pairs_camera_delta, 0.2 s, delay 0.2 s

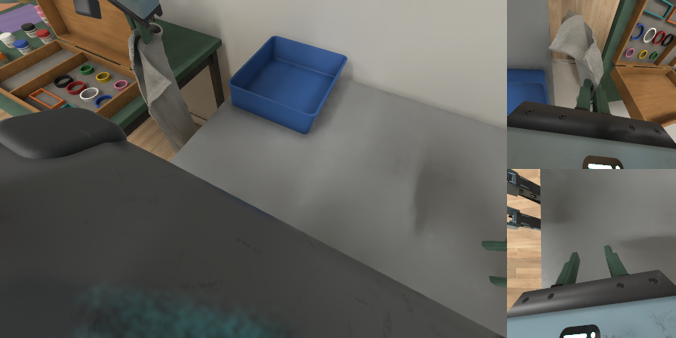R 410 158 327, -47 29 83, 32 -82 47, 47. L -245 -298 434, -20 14 97, -82 -56 -9, 6. Base. Head 29 60. Camera 504, 0 -50 -87

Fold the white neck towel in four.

R: position x=+0 y=+0 z=+0 | L: position x=+37 y=+19 z=+6 rotation rx=+0.5 ry=-1.2 rz=+0.1 grip=+1 | base forward=+0 left=+0 turn_left=+0.0 | head pan=-0.1 tilt=-0.1
